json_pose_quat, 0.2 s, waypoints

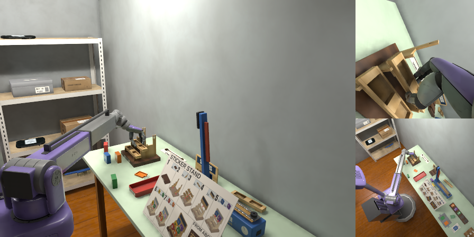R 709 491 92, 1 -47 -88, 100 1 0, 30, tips 15 22 122, 21 68 123, 4 67 123, -13 60 119, -28 62 108. Base. Camera -24 -949 797, 55 77 -31, 82 -58 1
{"arm": {"position": [0.709, 0.491, 0.092], "rotation": [0.172, 0.685, 0.688, -0.169], "gripper": 0.030, "thumb": [0.015, 0.022, 0.122], "index": [0.021, 0.068, 0.123], "middle": [0.004, 0.067, 0.123], "ring": [-0.013, 0.060, 0.119], "little": [-0.028, 0.062, 0.108]}, "base": [0.000, 0.000, 0.000]}

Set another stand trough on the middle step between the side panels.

{"arm": {"position": [0.708, 0.492, 0.090], "rotation": [0.172, 0.684, 0.688, -0.169], "gripper": 0.016, "thumb": [0.016, 0.035, 0.119], "index": [0.021, 0.060, 0.122], "middle": [0.004, 0.061, 0.121], "little": [-0.028, 0.063, 0.108]}}
